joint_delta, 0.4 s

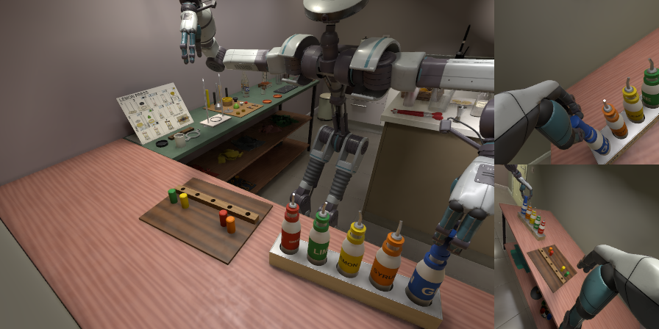R joints 96 73 -31 114 105 -95 2, 538 -363 517, 0 0 -100, 74 68 0, 119, tips 21 -14 152, 30 130 154, 6 130 155. L joints 89 99 -67 109 79 -53 25, 588 643 264, 4 -1 -100, -98 -17 -4, 19, tips 21 -37 153, 35 -75 155, 9 -76 155. Torso joints 492. Base. Camera 1130 661 677, -55 -66 -52, -75 66 -4

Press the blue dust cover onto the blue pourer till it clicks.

Rt500500500i500500500 L499500499500500500500504t500502499i500498500m500498500 B500500500
